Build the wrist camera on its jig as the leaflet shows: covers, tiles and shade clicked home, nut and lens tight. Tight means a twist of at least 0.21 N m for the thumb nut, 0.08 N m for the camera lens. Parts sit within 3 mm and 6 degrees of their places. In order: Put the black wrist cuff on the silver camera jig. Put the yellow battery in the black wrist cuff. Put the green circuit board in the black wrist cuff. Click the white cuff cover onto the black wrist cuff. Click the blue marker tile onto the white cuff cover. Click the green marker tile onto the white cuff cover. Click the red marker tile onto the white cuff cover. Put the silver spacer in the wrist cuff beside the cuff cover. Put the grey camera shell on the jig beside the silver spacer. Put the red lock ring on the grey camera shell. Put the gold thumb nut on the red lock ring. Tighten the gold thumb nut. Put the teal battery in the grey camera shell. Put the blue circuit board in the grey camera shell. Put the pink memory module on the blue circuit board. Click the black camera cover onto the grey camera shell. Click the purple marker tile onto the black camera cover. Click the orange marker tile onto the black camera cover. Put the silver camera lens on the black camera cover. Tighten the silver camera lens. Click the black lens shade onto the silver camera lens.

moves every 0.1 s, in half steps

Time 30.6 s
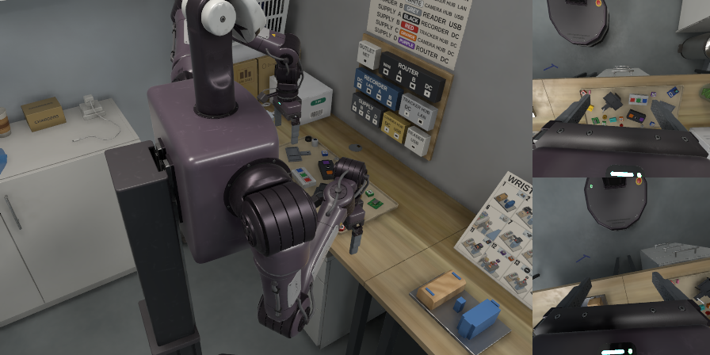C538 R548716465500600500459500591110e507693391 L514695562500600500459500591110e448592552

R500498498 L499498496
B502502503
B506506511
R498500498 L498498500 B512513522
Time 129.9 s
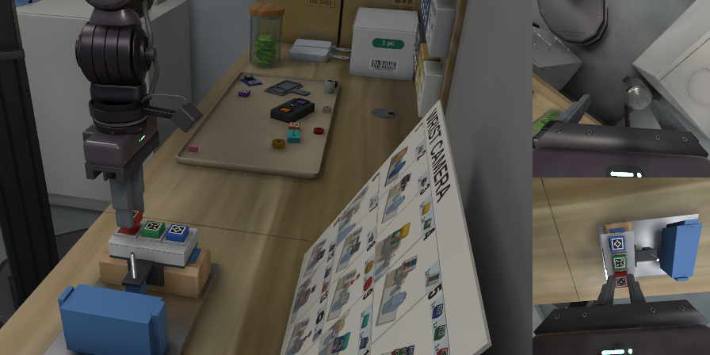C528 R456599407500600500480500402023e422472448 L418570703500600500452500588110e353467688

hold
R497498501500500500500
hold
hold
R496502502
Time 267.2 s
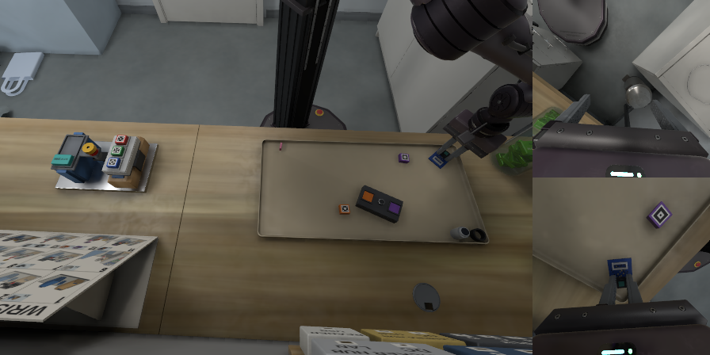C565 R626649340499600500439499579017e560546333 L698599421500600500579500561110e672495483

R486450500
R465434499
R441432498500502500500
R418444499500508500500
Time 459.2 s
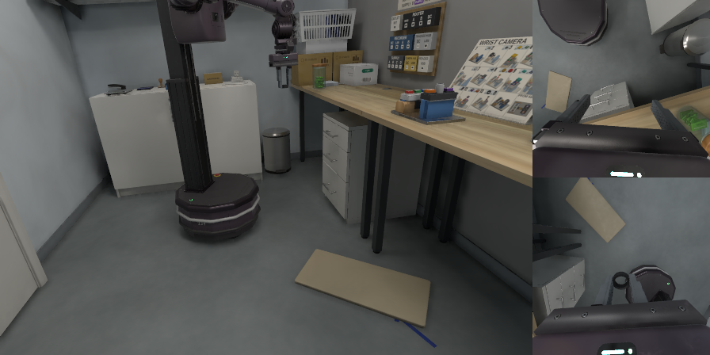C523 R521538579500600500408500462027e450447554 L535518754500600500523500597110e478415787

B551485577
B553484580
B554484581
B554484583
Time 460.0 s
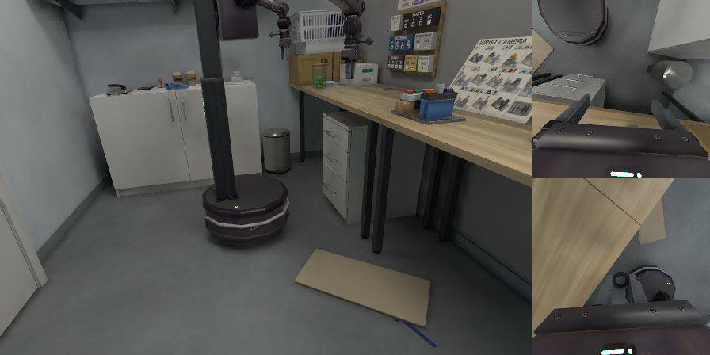C523 R600538627500600500438500422027e550446571 L528518788500600500473500596110e462415788

B552484581
B551484578
B549485576
B548486573
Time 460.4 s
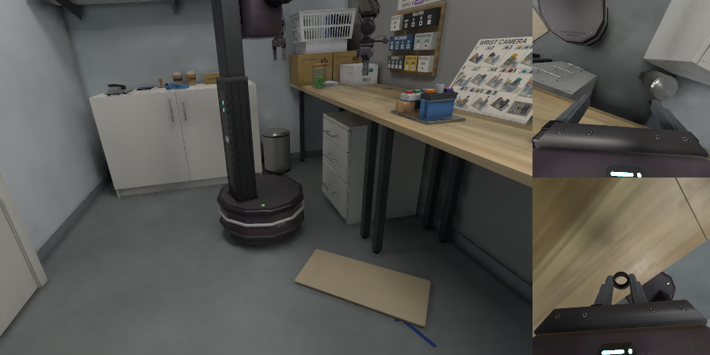C523 R627538662500600500458500409027e591446596 L519518801500600500451500587110e454415786

B545486569
B542486565
B539487560
B536488555
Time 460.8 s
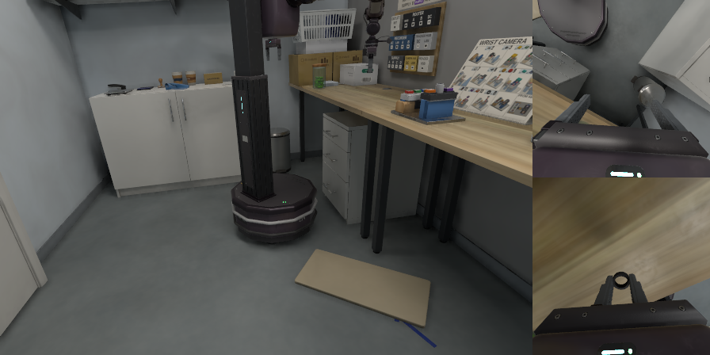C523 R641538692500600500474500403027e621446624 L511518810500600500437500578110e448415783

B533489550
B529491545
B525492539
B521493533
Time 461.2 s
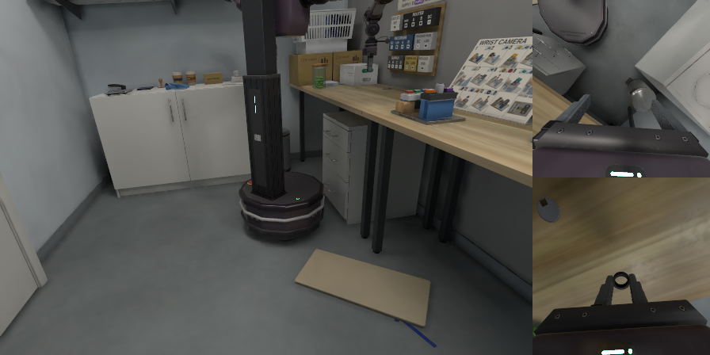C523 R649538719500600500489500401027e638446647 L502518816500600500426500567110e445415780

B517494526
B512495519
B508497513
B504498506
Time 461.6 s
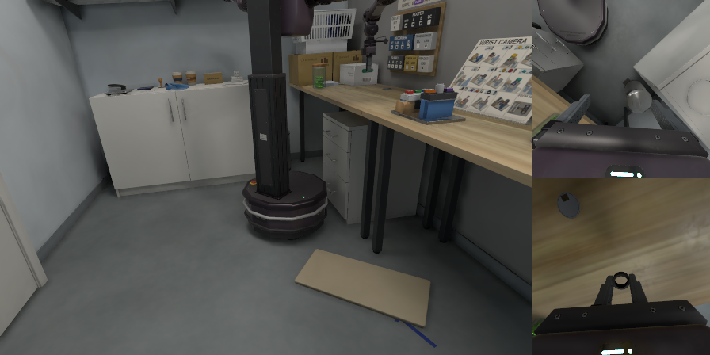C523 R650538729500600500495500400027e645446658 L499518818500600500422500563110e443415779

hold
hold
hold
hold
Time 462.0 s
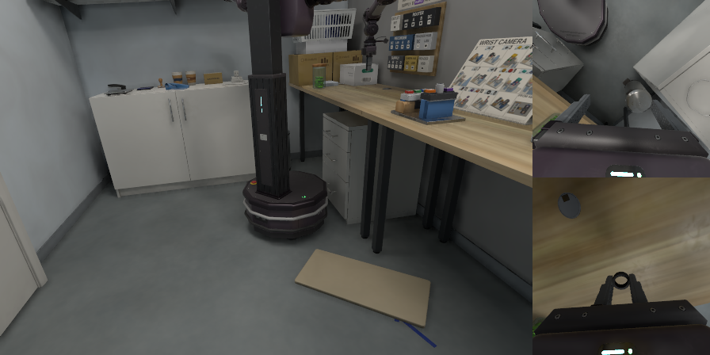C523 R650538728500600500494500400027e645446659 L499518817500600500422500563110e444415779

R501498473e502486482
R500498444500502500500e504484453
R501496417500508500500e502488426
R501496400500514500500
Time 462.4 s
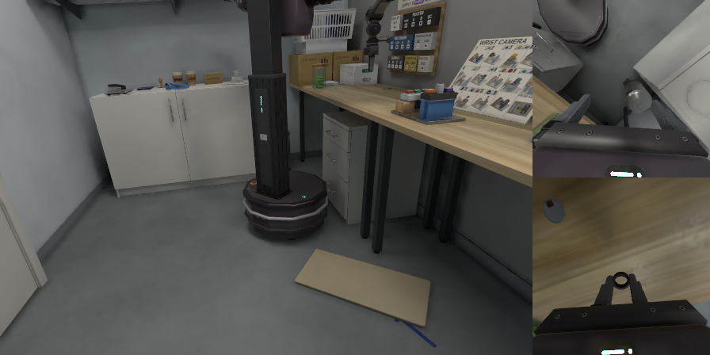C523 R651538715500600500490500400027e646444649 L499518818500600500422500563110e444415779

R501494392501520502500
R500498391500526500500
R500496391498530501500
R500496391498534501500
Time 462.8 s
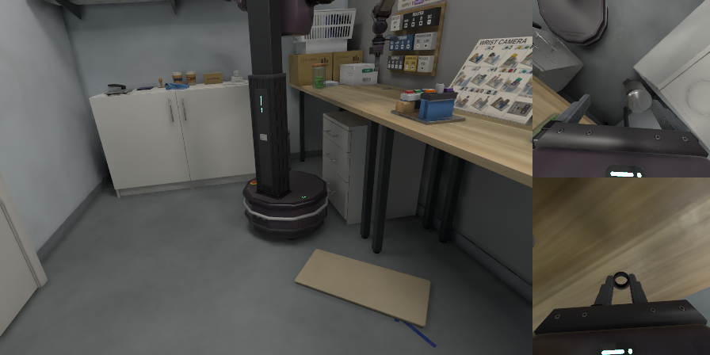C523 R651537692500600500470500405027e642444626 L499518817500600500422500563110e444415779

R500496391500536500500
R500496391500536500500
R500494391500534500500
R500496391500534500500
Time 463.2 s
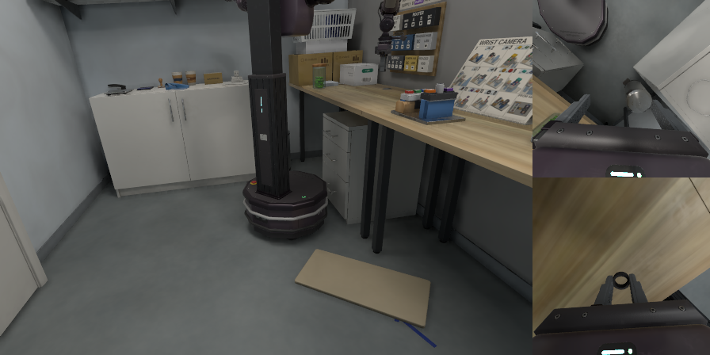C523 R651536668500600500446500416027e631443604 L499518817500600500422500563110e444415779

R500496391498536501500
R501496392498536501500e432498433
R501496392500534500500e428498438
R499496393500534500500e427488448
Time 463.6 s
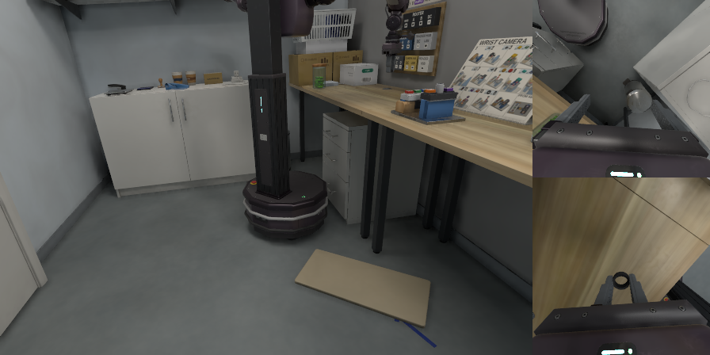C523 R652535644500600500425500434027e614442588 L499518817500600500422500563110e444415779

R498496392500536500500e433470459
R500496391497536499500
R501494390499534498500
R501494392500534500500
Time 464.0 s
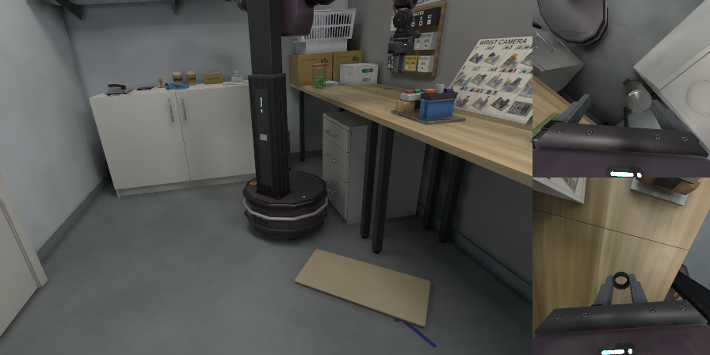C523 R652535620500600500410500456027e600436580 L499518817500600500422500563110e444415779

R500496391500536500500
R500496391500536500500e454494486
R500496391499534498500e462496490
R498496392499534498500e468498493
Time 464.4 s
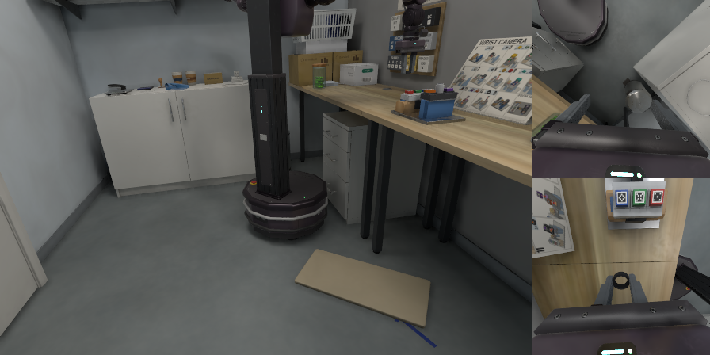C523 R652534596500600500402500481027e589434577 L499518817500600500422500563110e444415779

R500496391500536500500e477500494
R501496392500536500500
R501496392498534501500
R498496392497534499500
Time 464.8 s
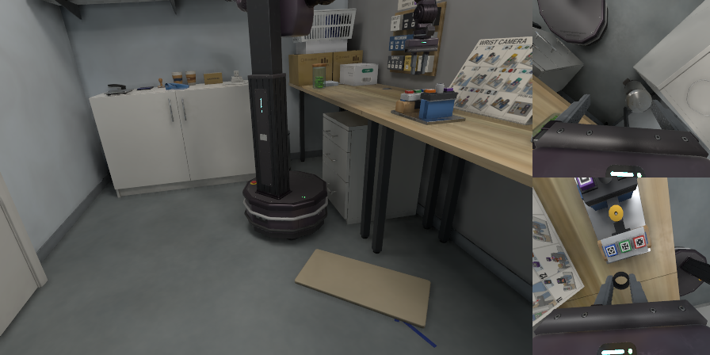C523 R652533573499600500400499508027e586434576 L499518817500600500422500563110e444415779

R498494392499534498500
R500494391500534500500
R501496392500528500500e528514505
R499498393499522498500
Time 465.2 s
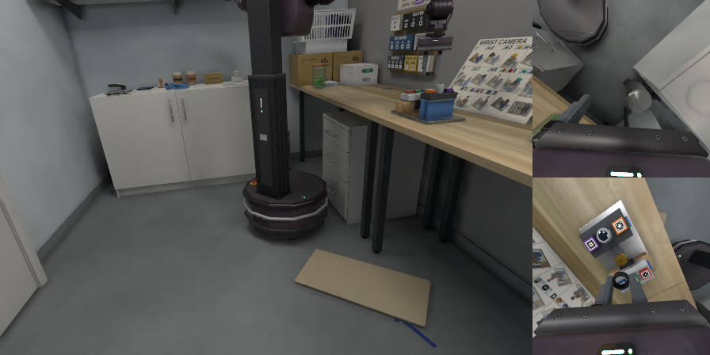C523 R653532549500600500405500531027e590435577 L499518817500600500422500563110e445415779

R499500401497516499500
R498504413498508501500
R498512438500504500500
R500516461
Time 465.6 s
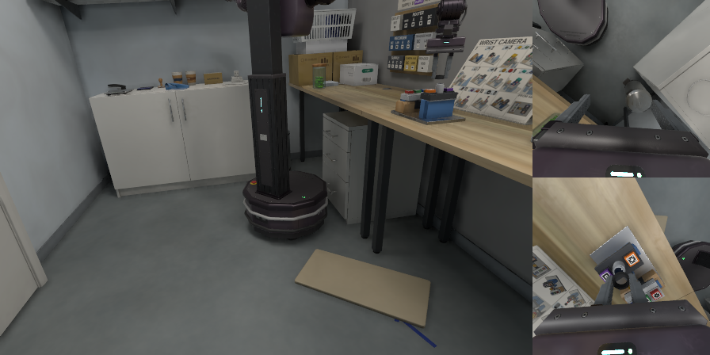C523 R653535533500600500407499537027e601439581 L499518817500600500422500563110e445415779

R499510481497500499500
R495502493
hold
hold
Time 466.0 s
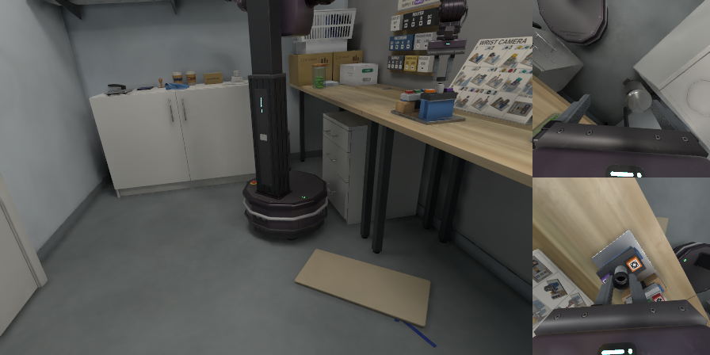C523 R653535531500600499407500537027e603441582 L499518817500600500422500563110e445415779

hold
hold
hold
hold
hold
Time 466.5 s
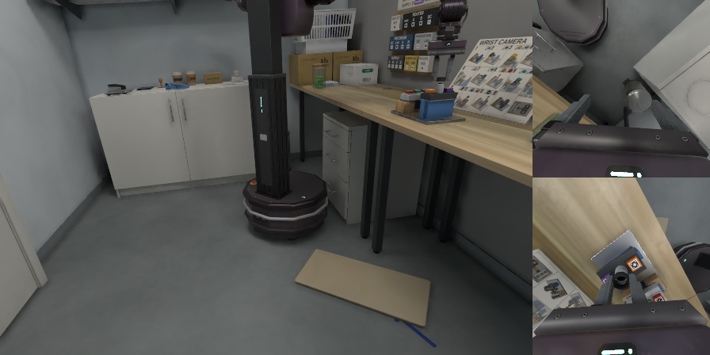C523 R653536531499600499407500537027e603441582 L499518817500600500422500563110e445415779

R496502501
R497506499502500499500
R497508499
R498506501
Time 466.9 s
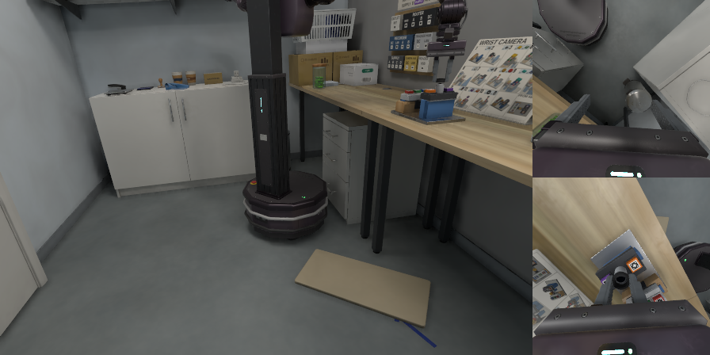C523 R653537531500600500407500537027e603442582 L499518817500600500422500563110e445415779

R497504499
R497502499
R497504499
R497504499
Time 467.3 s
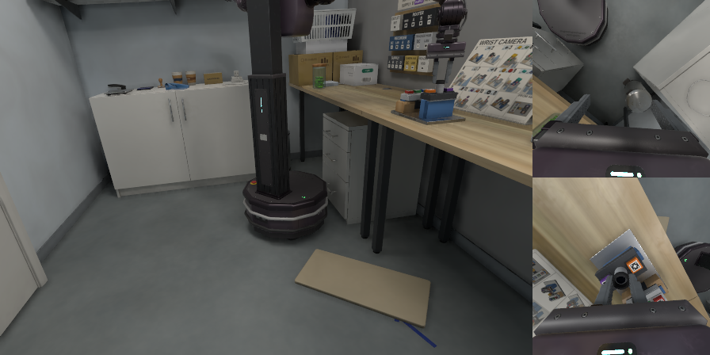C523 R653538531500600500407500537027e603442582 L499518817500600500422500563110e445415779

R497504499
R497504499
R497504499
R497504499
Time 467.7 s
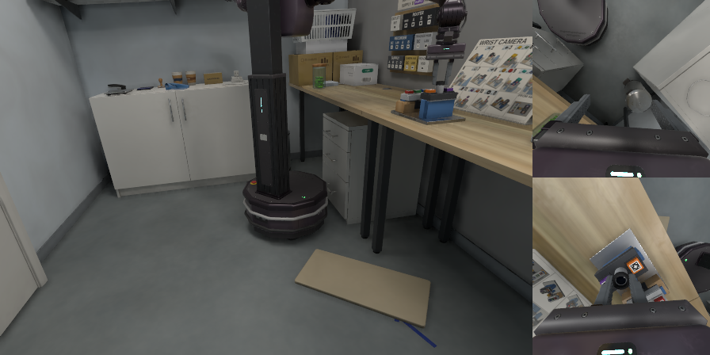C523 R653539531500600500407500537027e604443582 L499518817500600500422500563110e445415779

R497506499
R496506498
hold
R496508498
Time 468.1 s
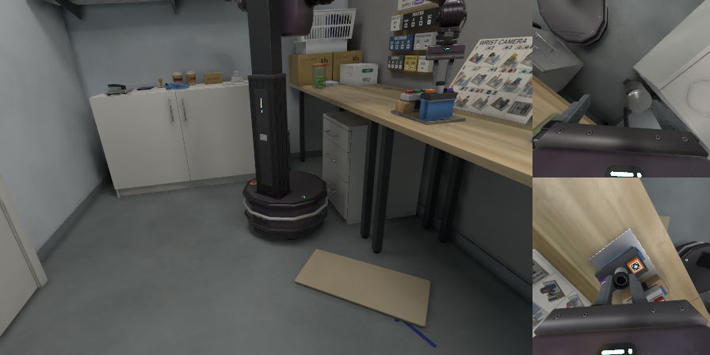C523 R653539531500600500407500537027e604443582 L499518818500600500422500563110e444415779

hold
hold
R494504499
R494500499
R494496499
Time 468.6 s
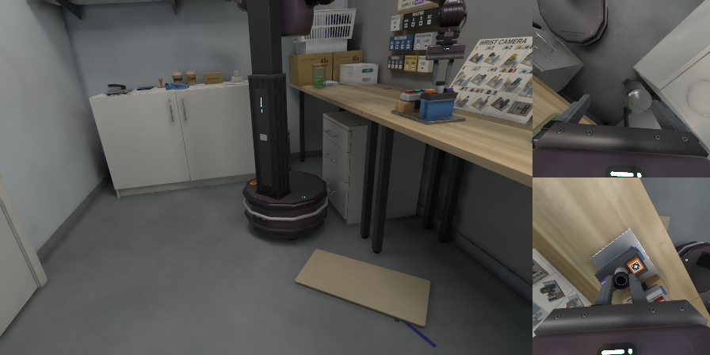C523 R653539531500600500407500537027e603443582 L499518817500600500422500563110e444415779

R494494499
hold
hold
hold
